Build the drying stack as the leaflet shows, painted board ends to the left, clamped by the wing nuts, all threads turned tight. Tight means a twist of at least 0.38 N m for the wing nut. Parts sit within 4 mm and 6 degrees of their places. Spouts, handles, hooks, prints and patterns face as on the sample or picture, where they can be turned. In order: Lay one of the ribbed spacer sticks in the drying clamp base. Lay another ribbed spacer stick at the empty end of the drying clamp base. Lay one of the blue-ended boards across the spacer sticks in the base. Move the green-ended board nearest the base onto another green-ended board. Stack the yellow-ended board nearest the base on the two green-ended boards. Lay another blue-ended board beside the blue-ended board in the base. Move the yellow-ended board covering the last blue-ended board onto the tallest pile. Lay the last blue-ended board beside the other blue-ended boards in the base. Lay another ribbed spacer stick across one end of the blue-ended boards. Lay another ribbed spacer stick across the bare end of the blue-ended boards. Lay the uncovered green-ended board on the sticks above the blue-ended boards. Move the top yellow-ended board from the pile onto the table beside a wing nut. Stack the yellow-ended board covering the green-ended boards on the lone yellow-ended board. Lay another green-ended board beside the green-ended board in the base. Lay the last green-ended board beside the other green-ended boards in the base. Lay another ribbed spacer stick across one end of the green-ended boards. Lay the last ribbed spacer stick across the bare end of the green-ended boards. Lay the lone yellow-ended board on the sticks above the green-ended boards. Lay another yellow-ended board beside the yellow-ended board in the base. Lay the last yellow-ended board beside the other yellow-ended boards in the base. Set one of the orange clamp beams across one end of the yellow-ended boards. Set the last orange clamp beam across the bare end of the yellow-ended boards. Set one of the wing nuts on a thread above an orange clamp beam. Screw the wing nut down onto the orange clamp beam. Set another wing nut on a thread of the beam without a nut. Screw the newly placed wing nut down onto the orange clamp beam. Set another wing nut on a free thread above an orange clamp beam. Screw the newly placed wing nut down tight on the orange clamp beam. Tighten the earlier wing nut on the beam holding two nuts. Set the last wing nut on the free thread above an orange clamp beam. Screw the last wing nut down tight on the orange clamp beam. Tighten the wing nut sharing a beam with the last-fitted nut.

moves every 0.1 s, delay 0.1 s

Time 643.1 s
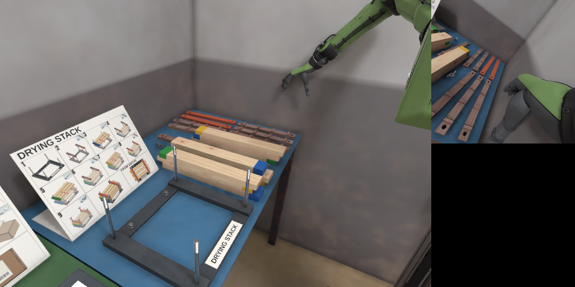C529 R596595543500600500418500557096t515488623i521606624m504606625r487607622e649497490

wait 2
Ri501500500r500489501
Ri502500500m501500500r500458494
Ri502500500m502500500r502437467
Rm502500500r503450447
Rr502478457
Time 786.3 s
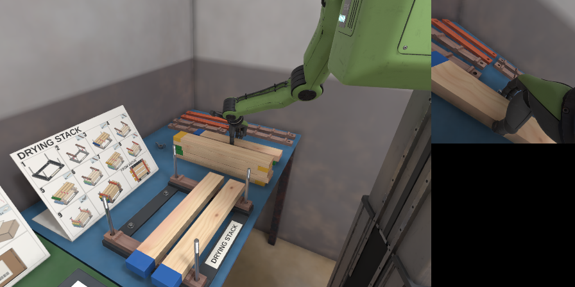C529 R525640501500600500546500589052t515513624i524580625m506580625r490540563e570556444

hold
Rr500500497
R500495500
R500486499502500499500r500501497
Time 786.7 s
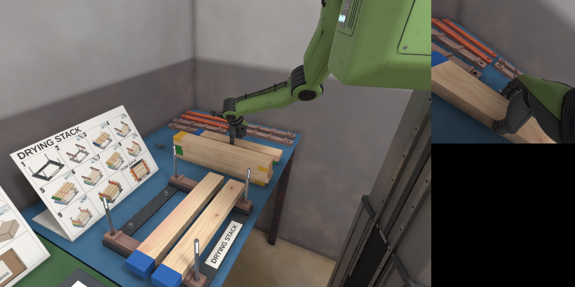C529 R525640501500600500546500589052t516513624i524580625m506579625r490540559e570556444

R499476501504500499500
R499468504505500499500
R498461507506500498500i499485498r500501499
R496455508508499499500
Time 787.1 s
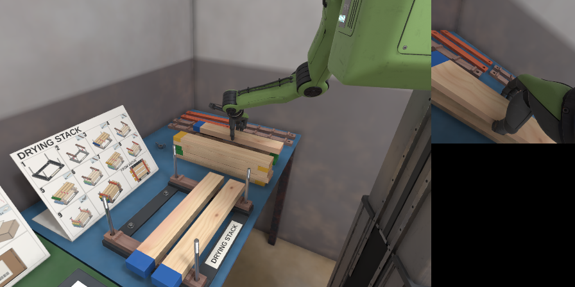C529 R525629502502600506545493589052t516513624i524580625m506579625r490541557e575554447

R494452506508497500500
R494452501508496500500t501529494r499501499
R493454494507495500500
R492459488506494501500
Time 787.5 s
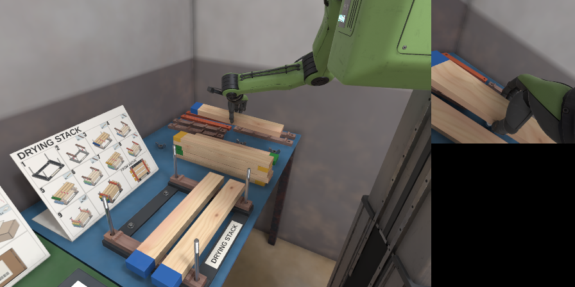C529 R523609504502598519541482589052t515512624i524579625m506579625r490543556e581547454

R492466483504492501500
R492474479502491501500
R493481475500491501500
R495487472498490501500
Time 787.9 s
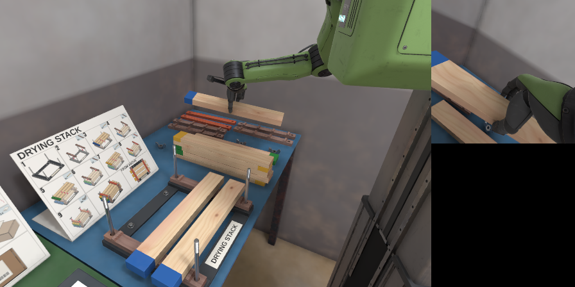C529 R520597498498597524532478592052t515512624i524579625m506579625r489543555e586541458

R496495470497489501500
R497501469495489500500
R498506472494490499500
R499509478495492499500
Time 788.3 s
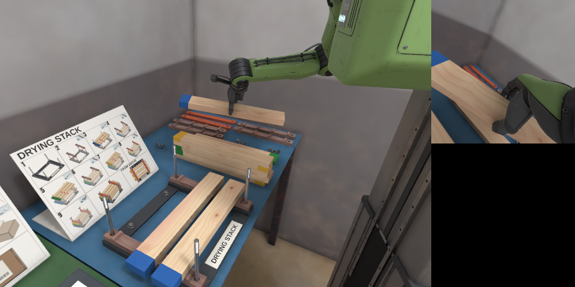C529 R518594486494598519517482597052t515512624i524579625m506579625r489543555e590540458

R499508486496495500500
R499504493498498500500
hold
hold
